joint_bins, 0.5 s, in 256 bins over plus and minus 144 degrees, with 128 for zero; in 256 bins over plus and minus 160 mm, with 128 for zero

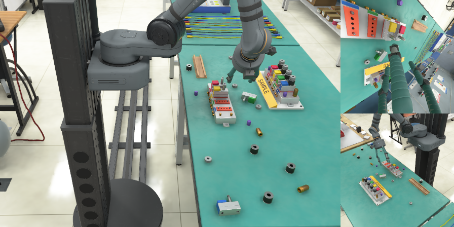R joints 8 16 31 130 41 57 34, 505 51 130, 9 65 -76, -85 44 27, 78. Torso joints 807. Base. Camera 165 -1079 759, 5 81 -58, 100 -5 3

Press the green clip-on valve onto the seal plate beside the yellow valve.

119 129 123 126 122 114 192 155 128 128 128 128
